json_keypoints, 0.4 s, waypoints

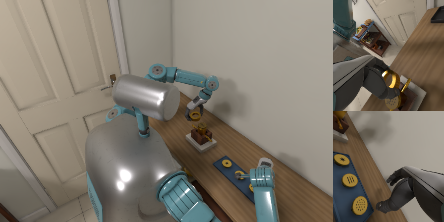R 518 -273 937, 33 -2 -95, 87 39 29, 65, tips 15 7 125, 21 87 126, 4 87 125. L 504 164 996, 17 -3 -99, 92 -34 17, 51, tips 15 -14 124, 22 -79 125, 5 -81 126. Base. Camera -109 -479 1676, 44 68 -59, 83 -56 -3
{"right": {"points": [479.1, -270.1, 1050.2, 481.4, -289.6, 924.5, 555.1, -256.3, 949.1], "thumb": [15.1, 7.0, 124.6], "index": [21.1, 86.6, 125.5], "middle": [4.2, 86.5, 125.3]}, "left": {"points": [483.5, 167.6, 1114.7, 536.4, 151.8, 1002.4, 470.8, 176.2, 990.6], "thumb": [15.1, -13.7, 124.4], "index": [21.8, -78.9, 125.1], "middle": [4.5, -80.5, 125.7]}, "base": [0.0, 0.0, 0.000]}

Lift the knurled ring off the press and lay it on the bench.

{"right": {"points": [479.0, -270.3, 1050.0, 481.1, -289.6, 924.3, 554.9, -256.4, 948.9], "thumb": [15.3, 6.7, 124.6], "index": [21.1, 87.0, 124.8], "middle": [4.2, 86.7, 125.4]}, "left": {"points": [464.1, 193.2, 1111.1, 516.6, 169.4, 1002.1, 478.7, 209.1, 989.7], "thumb": [18.2, -47.9, 116.3], "index": [20.5, -57.7, 120.6], "middle": [4.8, -68.3, 123.1]}, "base": [-0.1, -0.1, 0.000]}
